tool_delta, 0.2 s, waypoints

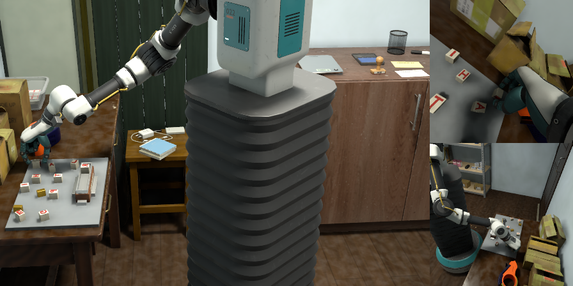R -553 924 1656, 0 100 0, -98 0 -17, 20, tips 15 23 124, 15 71 125, 7 44 66, -10 41 59, -21 40 53. Base. Camera 1712, 1 46 89, 100 -1 0

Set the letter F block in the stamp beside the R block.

R500500500500500500501t500500500i500500500m500500506r500499505l500499503 B500500500
